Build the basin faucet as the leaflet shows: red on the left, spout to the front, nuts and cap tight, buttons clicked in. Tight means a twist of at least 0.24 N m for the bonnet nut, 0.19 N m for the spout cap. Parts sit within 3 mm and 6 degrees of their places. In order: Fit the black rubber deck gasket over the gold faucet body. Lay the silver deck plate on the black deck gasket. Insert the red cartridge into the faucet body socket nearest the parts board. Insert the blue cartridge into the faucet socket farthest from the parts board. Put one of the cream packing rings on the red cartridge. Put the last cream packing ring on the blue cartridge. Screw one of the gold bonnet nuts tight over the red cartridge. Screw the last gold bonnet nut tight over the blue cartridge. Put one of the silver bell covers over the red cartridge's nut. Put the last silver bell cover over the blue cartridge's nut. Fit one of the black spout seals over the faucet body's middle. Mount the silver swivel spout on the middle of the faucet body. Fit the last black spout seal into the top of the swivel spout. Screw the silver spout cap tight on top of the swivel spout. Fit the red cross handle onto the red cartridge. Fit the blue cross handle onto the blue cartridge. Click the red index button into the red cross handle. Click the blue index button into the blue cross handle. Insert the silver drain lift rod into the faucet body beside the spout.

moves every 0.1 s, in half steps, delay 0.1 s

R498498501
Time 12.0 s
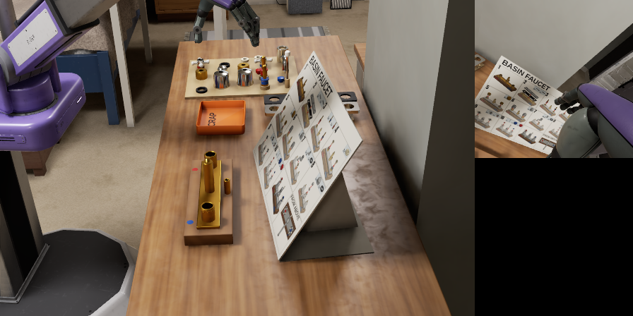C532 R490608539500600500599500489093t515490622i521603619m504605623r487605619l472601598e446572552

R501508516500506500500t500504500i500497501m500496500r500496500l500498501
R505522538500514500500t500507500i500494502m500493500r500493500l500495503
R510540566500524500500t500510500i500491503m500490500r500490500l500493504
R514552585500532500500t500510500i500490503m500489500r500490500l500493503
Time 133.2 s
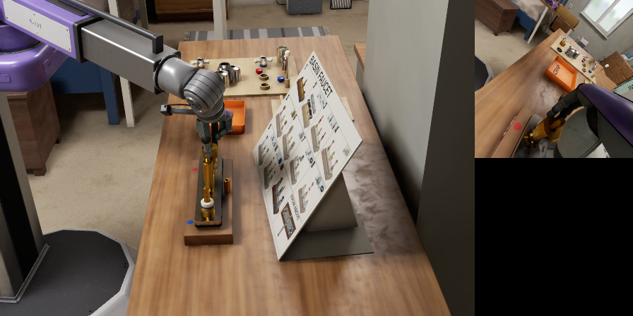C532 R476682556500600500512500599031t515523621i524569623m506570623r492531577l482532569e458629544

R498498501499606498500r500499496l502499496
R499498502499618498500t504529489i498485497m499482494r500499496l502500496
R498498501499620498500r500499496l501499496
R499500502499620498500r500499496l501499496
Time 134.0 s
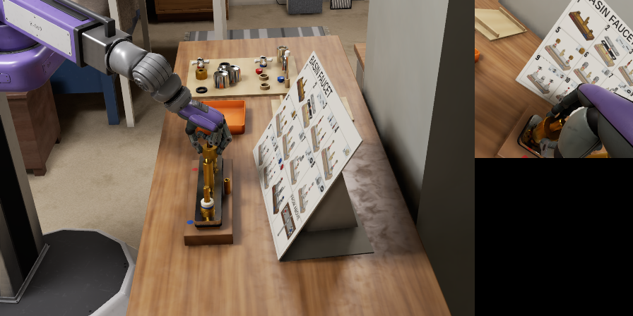C532 R476682556500600501599500489029t514525621i524568623m506569623r492528568l483530559e429628568

R501500502498608499500
R501500502498606499500
R501500502498610501500r500500497l501501499
R501500502499614502500
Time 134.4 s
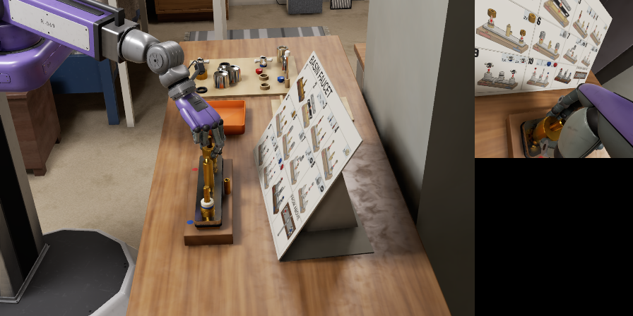C532 R476682556500600501565500424029t514525621i524568623m506569623r492529566l483531557e432628585

R500500500499618502500
R500500500499620502500
R500500500499618502500
R502500499499618502500
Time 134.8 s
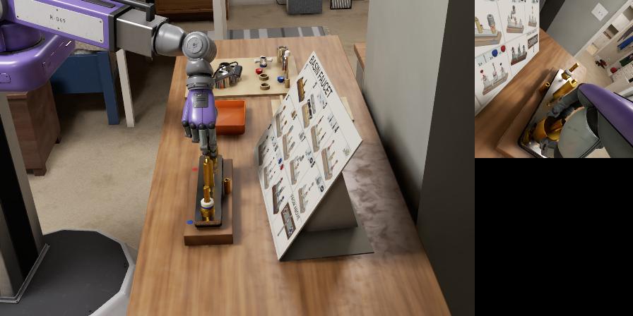C532 R476682556501600501489501401029t514525621i524568623m506569623r492528564l484531556e449628593

R500498500501620502500
R500498500501608502500
R500498500501590502500
R500498500501560502500
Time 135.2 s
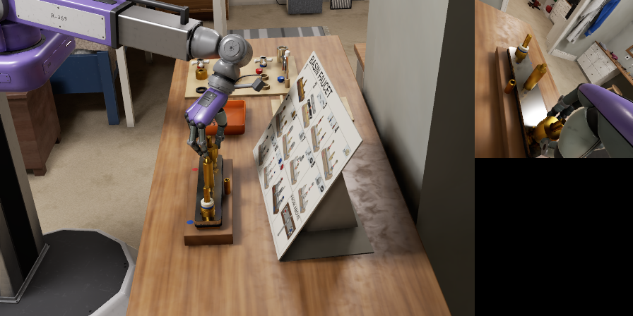C532 R476682556501600499423500437029t514525621i524568623m506569623r492528564l484531556e470629587

R500498500502528501500
R500498500502508501500
hold
hold
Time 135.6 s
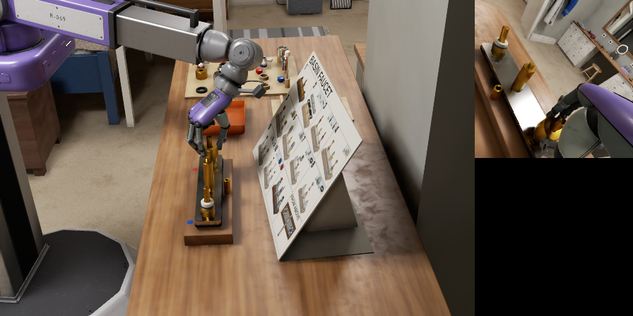C532 R476682556500600500412500453029t514525621i524568623m506569623r492528564l484531556e476629582

Rt504521493i499490498m500487495
R500498500500502500500t501506499i500497500m500496499r500500499
Rt500499500i500501500m500501500r500499500
R500500500500494500500r499500500
R500500500500470500500t500499500i499500500r500501500
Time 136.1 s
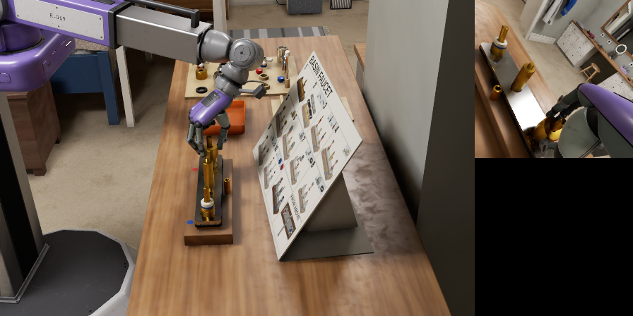C532 R476682556500600500412500453032t514523622i524570623m506571624r493528565l484531556e476629582

R500498500500442500500i500501500m500500499r500501500
R498498501499414498500t500497500i500503500m500503500r500500499
R498498501499394498500t500493500i500508500m500507500r500500503l499500502
R497498503499384498500t501495500m500507499r499501507l499500508
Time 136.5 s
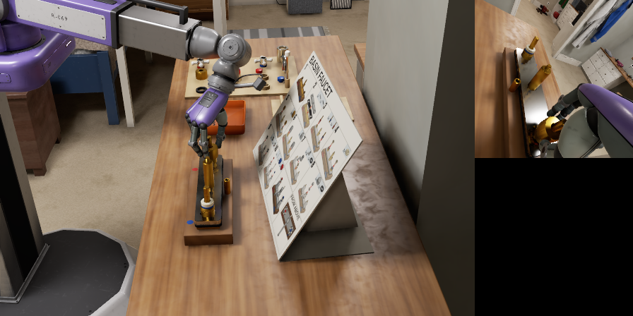C532 R477682556500600500440500420037t514521622i524573623m506573623r492529565l484532556e469629588

R497498503500380500500i500504500m501503499r499501506l500499508
R496498501498380499500t501500500i500499500r499502508l499500506
R498498501499382498500i500499500r500502506l500500505
R496498501499382496500r500501503l500500505
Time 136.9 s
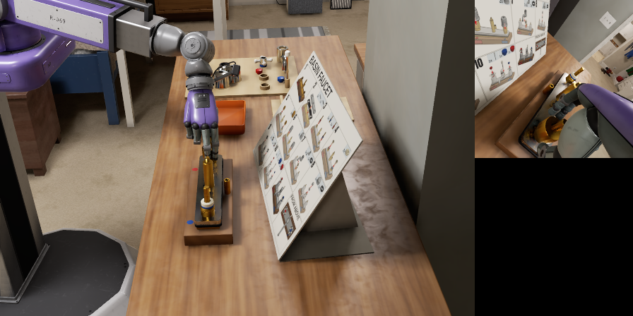C532 R477682556499600500519501402046t515517622i524578623m506578623r491530574l482531564e448628593

R496498499499386496500r500501502l500501505
R496496499499390496500l500501502
R497496497501394498500r500500501l500501502
R497498497501394498500l500501502
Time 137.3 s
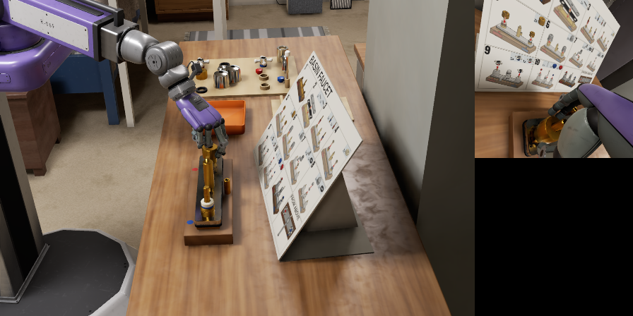C532 R476682557499600499582501443045t515518622i524577623m507578623r492532578l482532569e432628584

R499500498501388498500
R499498498501382498500
R499496498504380499500
R499496498504380499500
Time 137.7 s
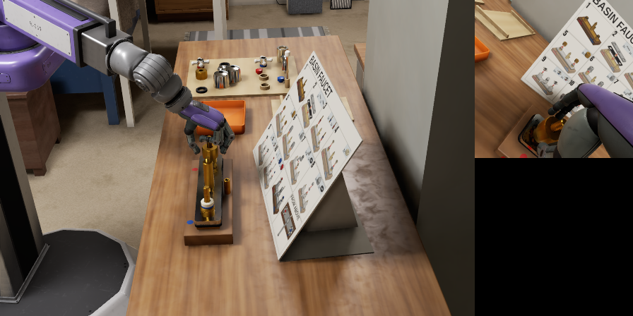C532 R476682556499600498598501518045t515518622i524577623m507578623r492531578l482532570e430628567

R499498498504380499500
R498498499502380499500
R498498499502380501500
R499498498502392501500
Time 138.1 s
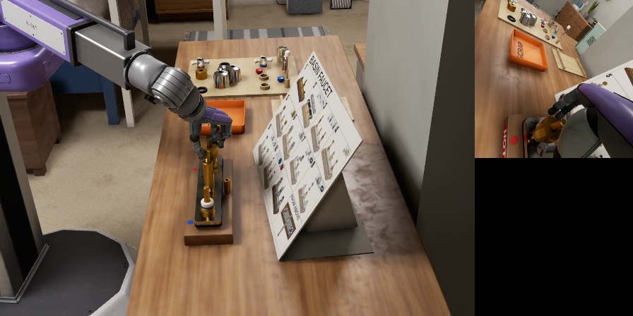C532 R476682556501600498553501585045t515518622i524577623m507578623r492531578l482532570e443629549

R499498498503412503500
R498498501501442504500
R498498501501470502500
hold
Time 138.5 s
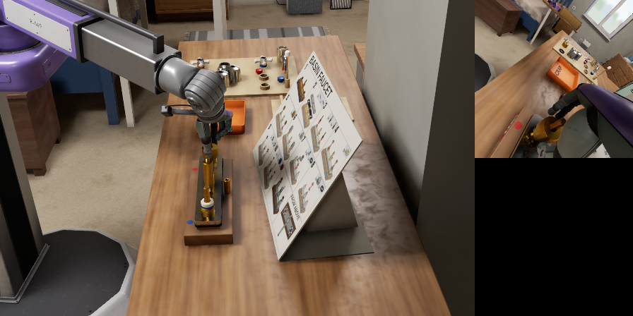C532 R476682556501600499502501600045t515518622i524577623m507578623r492531578l482532570e459629544

hold
Rt500499500
R500498500500502500500t500503500i500496500m500497500
Rt500504500i500495500m500496500
Ri500495500m500496500
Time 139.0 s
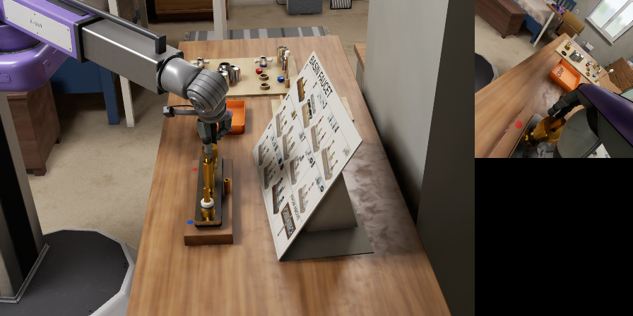C532 R476682556501600500501500600042t515519622i524575623m507576622r492531578l482532570e460629544

Rt500503500i500495500m500496500
Rt500503500i500495500m500496500
Rt500503500i500494500m500496500
Rt500504500i500499500m500496500
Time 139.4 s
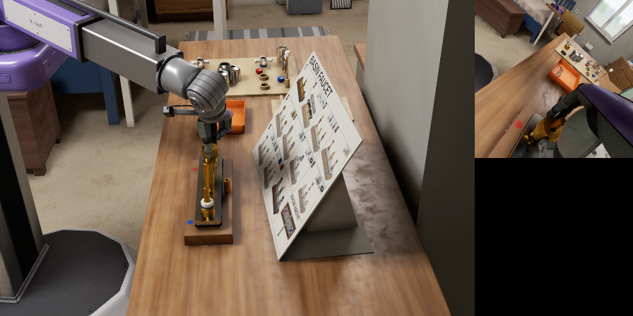C532 R476682556501600500501500600034t515522622i524570623m507572623r492531578l482532570e460629544

R498498501500504500500t500504499i499496499m500498499
R498500501500526500500t501516496i498490498m499493498r500499496l501500498
R498500501500554500500t503527490i498483496m499487495l501499496
R498498501500586500500t504530488i498482495m499485494r500499496l502499496
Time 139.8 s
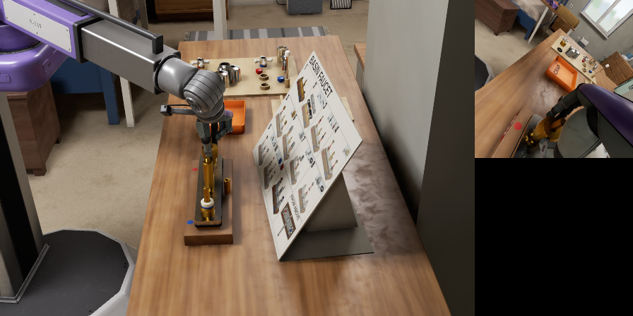C532 R476682556500600500512500599030t514524622i524569623m506570622r492531577l482532569e458629544

R498498501500606500500t504530488i498481495m500485494r500499496l502499496
R499498502499616498500m500485495r500499496l501500496
R499498502499620498500t505530488r500499496l501499496
R499498502499620498500r500499496l501499496
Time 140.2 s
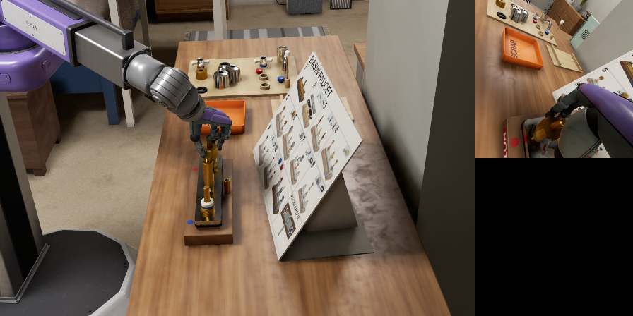C532 R476682556499600500575501566028t513525622i525567623m506569622r492530572l483531563e442629550

R499500502499620498500r500499496l501500496
R499500502498620499500t507530488r500499496
R501498502498618501500r500499496
R501498502498612499500r500500496l500500498
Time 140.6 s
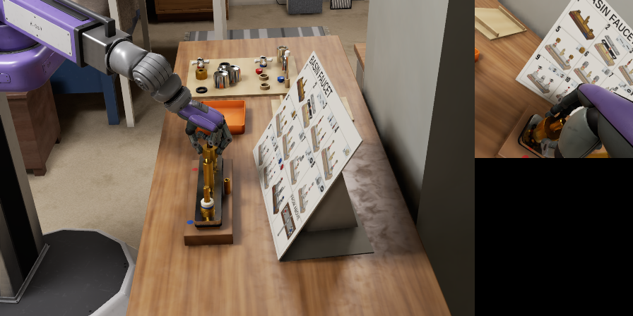C532 R476682556499600500599501488028t513525621i525567623m506569622r492528568l484531559e429628568

R501500502498608499500
R501500502498608501500
R501500502498610501500i496482495r500500497
R501500502498614501500
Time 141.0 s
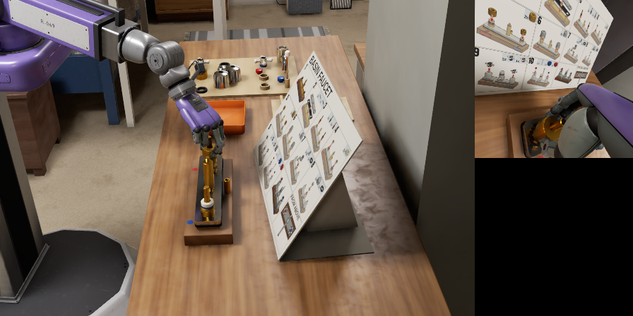C532 R476682556500600501564501423028t514525622i525567623m506569622r492528565l483531557e433628585

R501500502498616501500
R502500499499620502500
R502500499499620504500
R500498500499620504500t507530488
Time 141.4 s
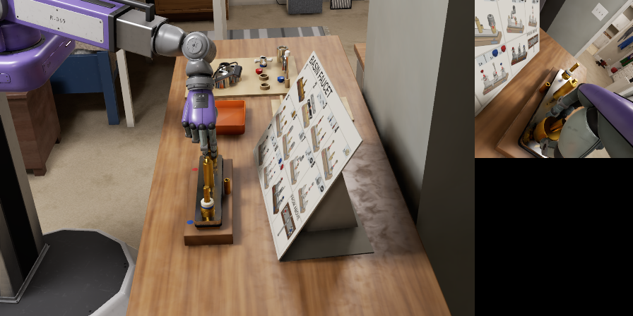C532 R476682556501600501489501401028t514525622i525568623m506569622r492528564l483531556e449628593

R500498500499618502500
R500500500501608502500
R502498499501590502500
R502498499501560504500
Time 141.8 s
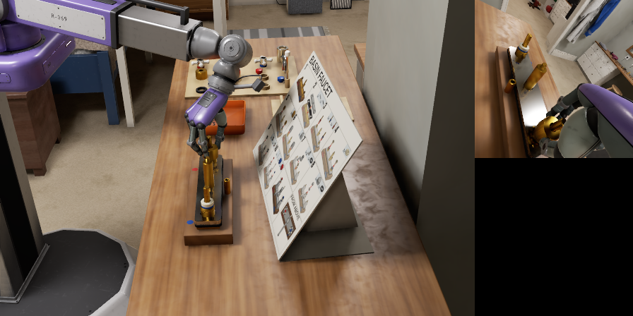C532 R476682556501600500422501437028t515525622i525568623m506569622r492528564l483531556e470629587

R500498500501528502500
hold
hold
Rt506529489m500486495
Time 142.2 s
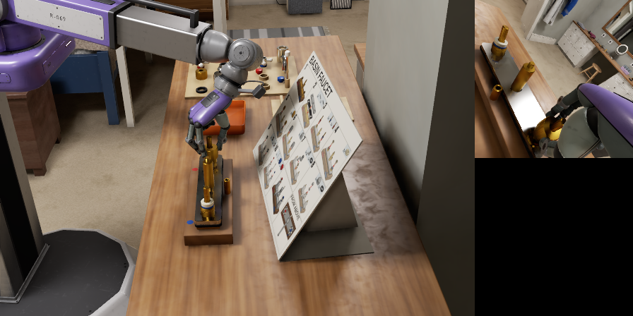C532 R476682556500600500412500453028t515525622i525568623m506569622r492528564l483531556e476629582

Rt503514496i498491498m500493498r500500499
R502498499502502499500t500499500i500501500m499500500r500501500
Rm500501500r499500500
R500500500500494500500r500500499
R500500500500470500500t500499500i500500499m501500500r500500499
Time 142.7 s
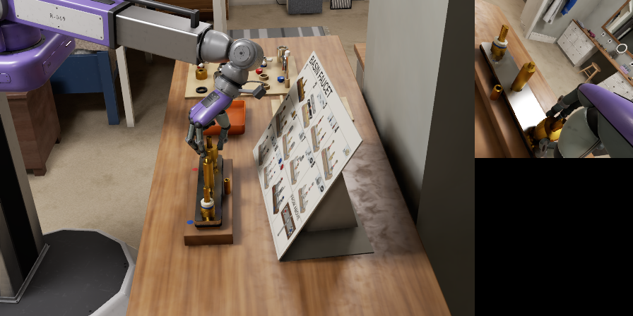C532 R476682556500600500411501454032t514524622i525570623m506571623r492529565l483531556e476629582

R500500500500442500500t500498500i500501500m500501500
R498498501500414500500t500494500i500505500m500504500r500500501l500500502
R499498502500394500500t500494500i499508500m500508499r499501507l500499505
R496498501498384501500i499506500m500506500r499501506l499501507
